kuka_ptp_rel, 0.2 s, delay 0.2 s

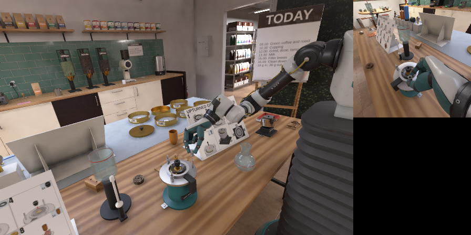R joints -6 42 118 13 -63 92, 481 -397 1014, 51 34 -79, 56 -83 0, 2, tips 15 35 124, 16 60 125, 7 44 69, -10 41 61, -21 40 55. Torso joints 430. Base. Camera 861 6 1380, -57 -73 -37, -77 64 -7

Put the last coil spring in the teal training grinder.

PTP_REL {A1 0.04, A2 -0.97, A3 -0.61, A4 -0.55, A5 0.47, A6 -0.65}
GRIP(0.0)
